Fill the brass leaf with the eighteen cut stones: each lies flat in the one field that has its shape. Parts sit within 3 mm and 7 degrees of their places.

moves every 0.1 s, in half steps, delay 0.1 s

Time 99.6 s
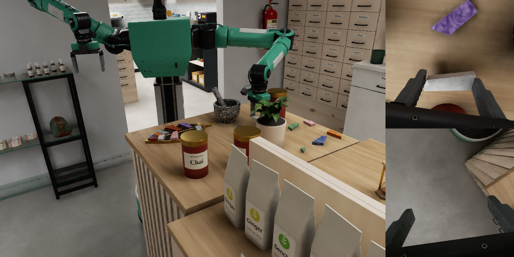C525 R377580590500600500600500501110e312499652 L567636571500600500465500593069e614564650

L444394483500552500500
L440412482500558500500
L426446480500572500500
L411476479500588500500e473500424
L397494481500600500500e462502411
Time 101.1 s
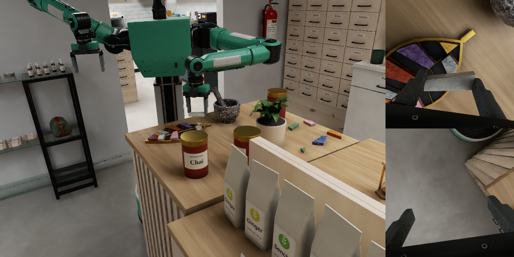C525 R377580590500600500600500501110e312499652 L493628565501600499584499446069e580569596

L407544524500592502500
L436542517500564500500
L468538512500534500500
L491524506500512500500
L501508504500504502500
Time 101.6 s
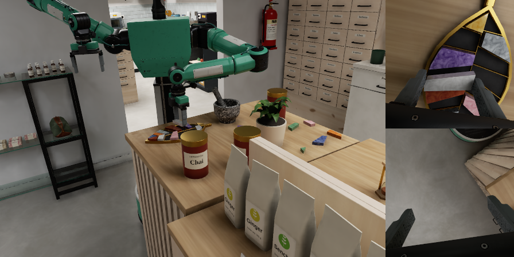C525 R376580590500600500600500501110e312499652 L478639568501600500548499412069e568575589

hold
hold
L500498502
hold
hold
L502498502
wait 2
L502510502498500500500
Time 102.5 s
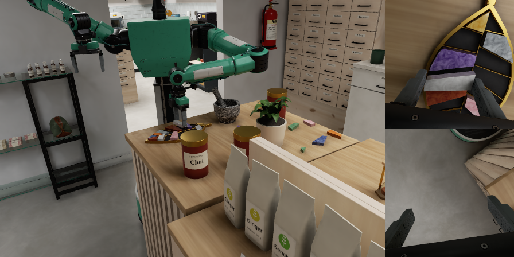C525 R377580590500600500600500501110e312499652 L478639568500600500548500412069e568575589

L504518501
L504518501
L502510502
hold
L500500502500498500510
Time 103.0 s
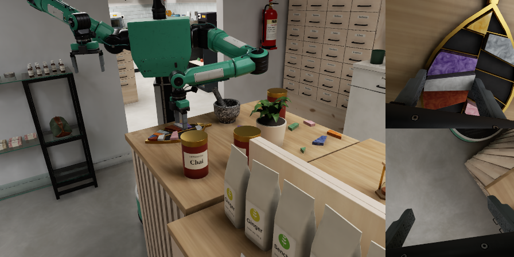C525 R377580590500600500600500501110e312499652 L478643568500600499548499412069e568577589

L500500502500498500509
hold
L502498502
hold
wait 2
L502478502
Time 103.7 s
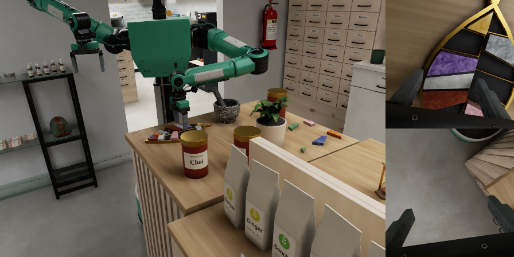C525 R377580590500600500600500501110e312499652 L478643568500600499548499413078e568577589

L508456499498494500460
L529452489498474500500
L553462479500452500500
L580474470500430500500
L598486467500412500500
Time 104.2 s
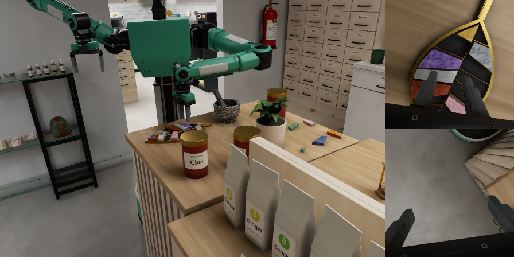C525 R376580590500600500600500501110e312499652 L488633564501600499573499432038e576572594

L604492470500404500500
L605492476500404500500
L607494484498404500500e559490559
L606498490498404500500e557488561
L605504496500404500500
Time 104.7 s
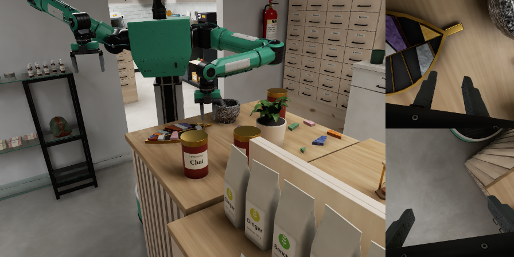C525 R377580590500600500600500501110e312499652 L515632558501600499599500511038e593570609

L608510504500402500500
L608514512500404500500
L606514516500406500500
L597518520500414500500
L581522521498428500500
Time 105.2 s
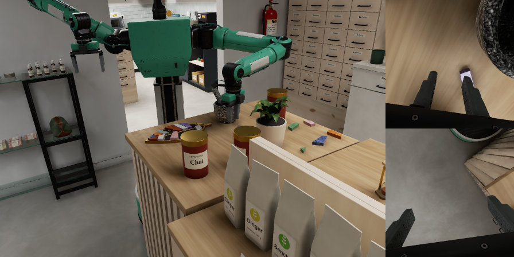C525 R377580590500600500600500501110e312499652 L543636560500600500557500582038e605570628

L551528515498452500500
L526530510500476500500
L509522505502490498500
L502506502500498498500
hold
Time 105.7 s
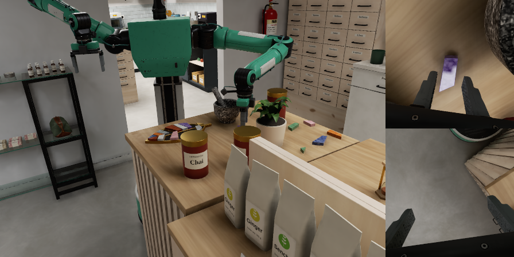C525 R377580590500600500600500501110e312499652 L550642562500600500536500593038e608571633

hold
L498498502500500500500
hold
L500504502
L500516502500498500500
L500520502
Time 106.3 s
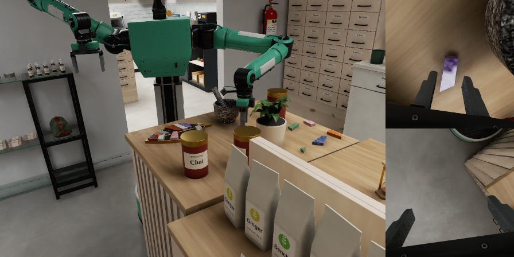C525 R377580590500600500600500501110e312499652 L550642562500600500536500593038e608571634

L498514502
L498506500
hold
hold
L500498502500500500462
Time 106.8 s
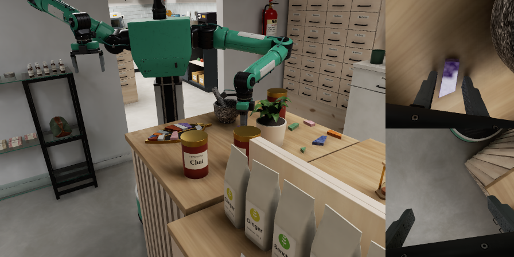C525 R377580590500600500600500501110e312499652 L550646561500600500535500594038e607572633

hold
hold
hold
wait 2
L496476503e502490500
L490454500500494500500e499484492
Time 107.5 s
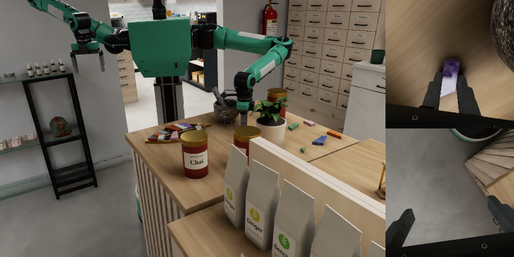C525 R377580590500600500600500501110e312499652 L550645562500600500535500594022e607571633

L464448494500478500500e489488473
L433458487500460500500
L401472481500444500500
L382480478500432500500
L374486477500426500500
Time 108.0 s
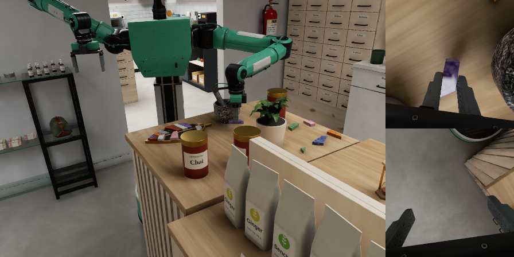C525 R377580590500600500600500501110e312499652 L535635558500600500504500600022e600572620

L372486476498424500500
L372486476498424500500e419518408
L374488477498424500500e414514413
L374494477500424500500
L374498477500424500500
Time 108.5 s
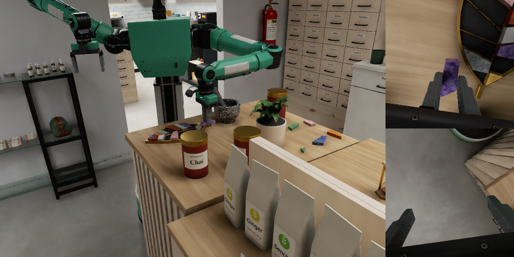C525 R377580590500600500600500501110e312499652 L502632552500600500440500580022e579577597

L376500477498424500500
L378500476498426500500
L389504481498432500500
L408512483498442500500
L439524490498462500500
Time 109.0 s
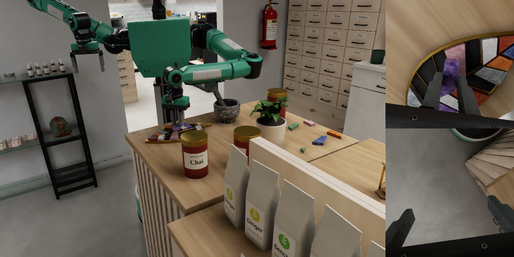C525 R376580590500600500600500501110e312499652 L471633546500600500404500529022e554582583

L469532495500480502500
L492522499500492502500
hold
L502498502
hold
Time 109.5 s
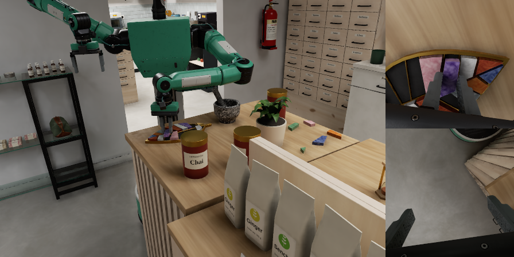C525 R377580590500600500600500501110e312499652 L464638544499600500401499515022e550585583

L500500502
L502508502498498502500
L502516502499498504500
L505516503
L502510502
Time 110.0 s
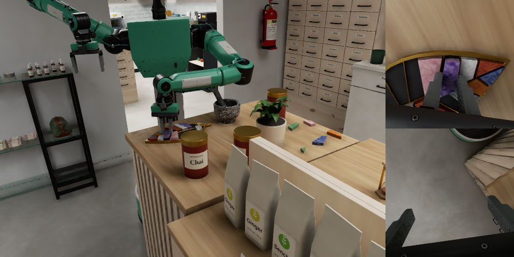C525 R376580590500600500600500501110e312499652 L464641544498600500401498514022e550587583

L500504502
L500502502500500500510
L502500502500498500509
hold
hold
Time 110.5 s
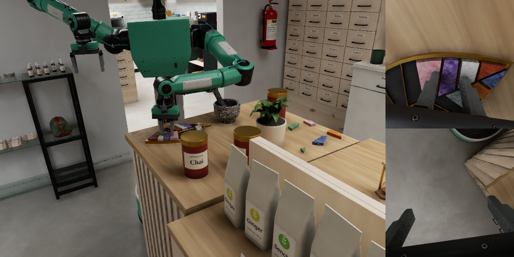C525 R376580590500600500600500501110e312499652 L464642544498600500401498513031e550587583

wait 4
L503498504
hold
hold
hold
L502490502
L502482502
L502470502
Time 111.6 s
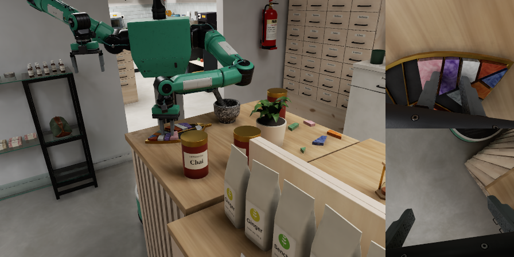C525 R376580590500600500600500501110e312499652 L464641544498600500401498513031e551587583

L500466502
L500474502
hold
hold
hold
Le503480495
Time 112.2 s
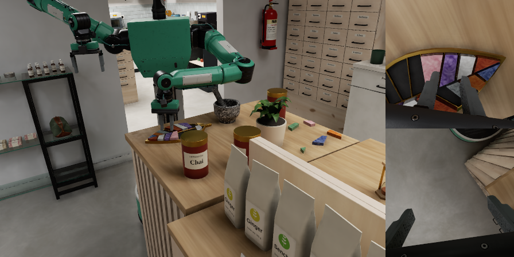C525 R376580590500600500600500501110e312499652 L464636544498600500401498513031e551585583

Le504448487
Le505426485
Le502420486
Le496418487
Le488422488
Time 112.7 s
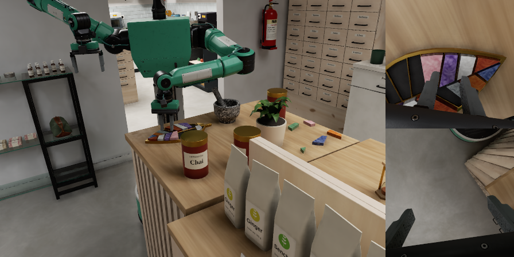C525 R376580590500600500600500501110e312499652 L464636544498600500401498513031e551567579

Le486420490
L502498502500502502500e478422492
Le475422494
hold
hold
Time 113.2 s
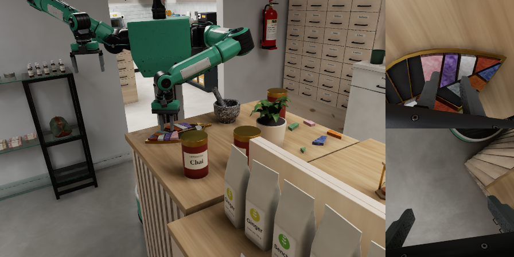C525 R376580590500600500600500501110e312499652 L464636544497600500401497514031e547548578

hold
hold
hold
L524494510500498500511e517488507
L552488519500496500500e544486517
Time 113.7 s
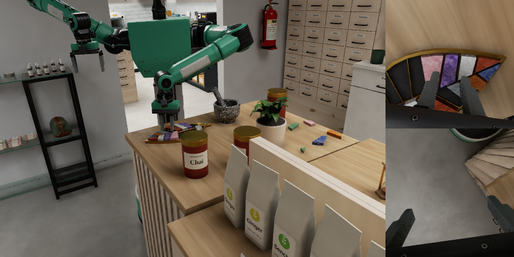C525 R376580590500600500600500501110e312499652 L465636544497600500401497514034e548548578

L588482527500494500500e575480532
L611482533500492500500
L626478535500490500500
L628480537500490498500
L627478533500490498500
